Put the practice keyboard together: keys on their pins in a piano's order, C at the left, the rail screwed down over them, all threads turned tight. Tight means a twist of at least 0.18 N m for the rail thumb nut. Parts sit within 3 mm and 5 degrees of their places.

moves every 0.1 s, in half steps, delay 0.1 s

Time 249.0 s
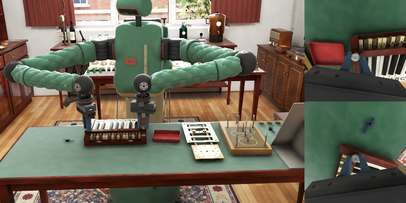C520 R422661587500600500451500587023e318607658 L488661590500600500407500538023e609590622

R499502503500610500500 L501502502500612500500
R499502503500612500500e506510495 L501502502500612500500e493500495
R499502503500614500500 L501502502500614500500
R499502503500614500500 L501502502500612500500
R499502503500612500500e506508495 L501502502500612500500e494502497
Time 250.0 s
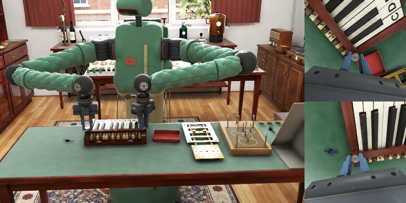C520 R422661587500600500600500501023e318611658 L488661590500600500578500563023e609590622

R501502502500612500500e506512495 L499502503500612500500e495502496
R499502503500612500500 L499502503500612500500
R499502503500612500500 L499502503500612500500
R499502503500612500500e506510495 L499502503500612500500e495502494
R501502502500610500500 L501502502500610500500
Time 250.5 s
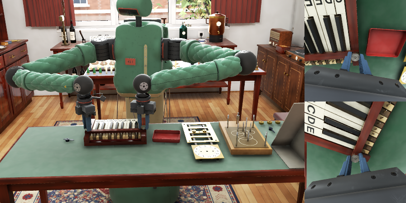C520 R422661587500600500551500414023e318614659 L488661590500600500593500464023e609590622

R501502502500602500500 L501502502500602500500
R501502502500590500510 L501502502498590501510e491500496
R499502503500556500509 L499502503498556501509
hold
hold
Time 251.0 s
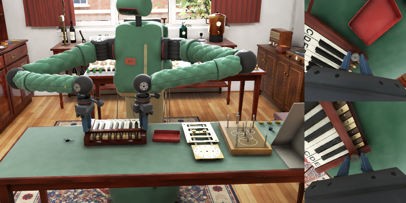C520 R422661587500600500480500402033e318616659 L488661590500600500545500411032e609589622

R503500501498494501500 L501500502500494500500
R503500501498462501500 L501500502500462500500
R501500502500426500500e503492494 L501500502500426500500
R501500502500404500500 L501502502500404500500
R501500502500392500500 L501502502500394500500e494500497
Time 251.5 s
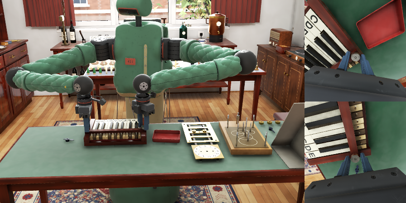C520 R422661587500600500516500401032e318615659 L488661590500600500574500432032e609589622

R501500502500388500500e505490493 L503502501500388500500
R499500503500388500500 L501500502500388500500
R501498502500388500500 L501498502500388500500
R502504504500388500500e507494492 L502502504500388500500
R500500500500388500500 L501500502500386500500
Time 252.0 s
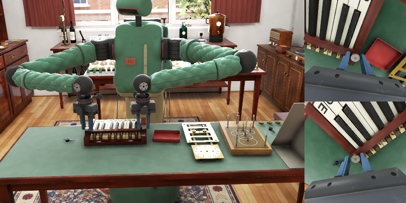C520 R422661587500600500593500464032e318613659 L488661590500600500596500528032e609589622

R501500502500388500500 L501500502498388501500
R501502502500390500500e507492492 L501502502498390501500e495506498
R501500502498386501500 L501502502501386502500
R501498502498388501500 L501500502501388502500e494502497
R501502502500388500500 L501502502500388500500
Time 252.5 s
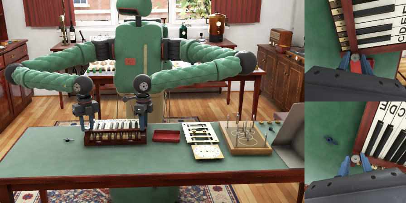C520 R422661587500600500579500562032e318610659 L488661590500600500524500597032e609590622

R501502502500386500500e507492492 L501500502500386500500
R501502502500388500500 L501502502500388500500
R501498502498390501500 L501500502500390500500e496500497
R501500502498390501500e507492492 L501502502500390500500
R501500502500390500500 L501500502500390500500
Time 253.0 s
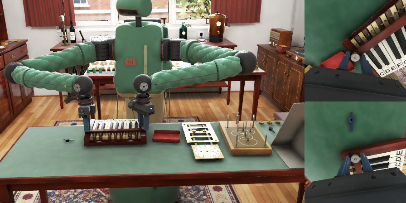C520 R422661587500600500485500599032e317609658 L488661590500600500427500569032e609590622

R501498502500390500500 L499498503500390500500
R500504504500386500500e504496495 L502504504500386500500
R501500502500388500500 L501502502500388500500
R501500502498388501500 L501500502500386500500
R501502502498388501500 L501502502500388500500
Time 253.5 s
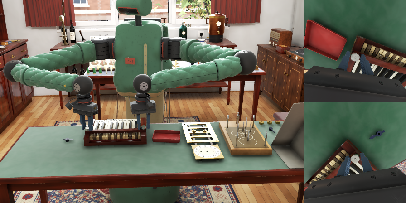C520 R422661587500600500407500538032e317606658 L488661590500600500404500472032e609590622

R501500502500388500500e505494493 L501500502500390500500e494502497
R501500502500388500500 L501500502500388500500
R501500502500398500500 L501500502500396500500
R501498502500410500500e507494492 L501500502500410500500e493500495
R501500502500444500500 L501500502500446500500
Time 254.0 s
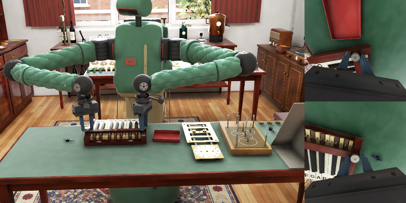C520 R422661587500600500418500443032e317605658 L488661590500600500471500404032e609591622

L501500502500482500500
hold
R501502502500500500468 L501502502500500500468
hold
R501500502 L501500502
